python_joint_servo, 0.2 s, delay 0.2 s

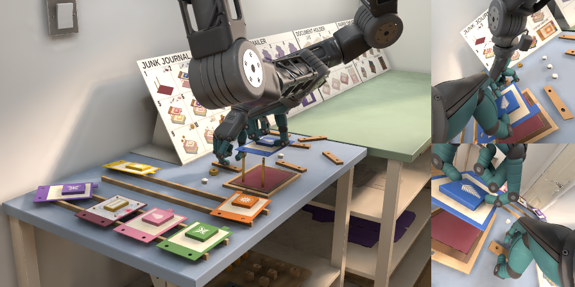R joints 9 34 -62 93 61 -47 -65, 261 -53 14, 0 0 -100, -18 98 0, 17, tips 17 25 106, 17 69 107, 6 44 74, -10 40 66. L joints -22 5 -69 99 -55 -85 88, 150 -67 90, 0 0 -100, -96 -29 0, 25, tips 16 -19 106, 17 -74 108, 6 -45 63, -10 -43 56. Torso joints 648. Base. Camera -704 787 496, 74 -60 -32, -63 -78 0
right.servo_j([0.162, 0.589, -1.081, 1.625, 1.073, -0.816, -1.142])
right.gripper.move(0.017)
right.move_thumb(0.017, 0.025, 0.106)
right.move_index(0.017, 0.069, 0.107)
right.move_middle(0.006, 0.044, 0.074)
right.move_ring(-0.010, 0.040, 0.066)
left.servo_j([-0.378, 0.081, -1.203, 1.726, -0.965, -1.480, 1.544])
left.gripper.move(0.025)
left.move_thumb(0.016, -0.019, 0.106)
left.move_index(0.017, -0.074, 0.108)
left.move_middle(0.006, -0.045, 0.063)
left.move_ring(-0.010, -0.043, 0.056)
torso.move(0.648)
base.move(0.000, 0.000, 0.000)

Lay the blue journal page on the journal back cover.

right.move_middle(0.006, 0.043, 0.074)
right.move_ring(-0.010, 0.040, 0.067)
left.servo_j([-0.375, 0.085, -1.200, 1.705, -0.963, -1.462, 1.557])
left.gripper.move(0.010)
left.move_thumb(0.017, -0.024, 0.105)
left.move_index(0.017, -0.070, 0.107)
left.move_ring(-0.010, -0.044, 0.056)
